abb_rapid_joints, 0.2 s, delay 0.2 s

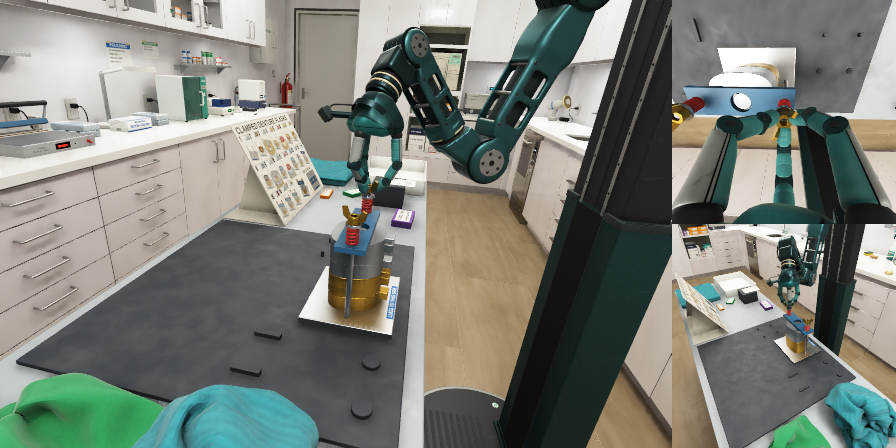R joints -18 15 128 24 -107 159, 413 160 1100, 0 3 -100, -58 -81 -2, 12, tips 0 -15 152, 13 8 152, -11 6 151. Torso joints 827. Base. Camera 397 826 1287, 10 -92 -38, -99 -13 5
MoveAbsJ [-18.4,14.9,128.4,24.4,-106.6,159.2], vmax, fine, tool0;
g_MoveTo 11.9;
Set_thumb [0.0,-15.0,152.0];
Set_index [13.3,7.7,152.0];
Set_middle [-10.8,6.2,151.3];
Set_torso [826.7];
Set_base [0.0,0.0,0.0];

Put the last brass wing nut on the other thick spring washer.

MoveAbsJ [-18.4,14.3,127.6,24.2,-105.3,158.6], vmax, fine, tool0;
g_MoveTo 27.2;
Set_thumb [1.0,16.5,131.0];
Set_index [-19.8,-19.3,118.9];
Set_middle [18.3,-13.8,126.3];
Set_base [-0.1,0.0,0.0];
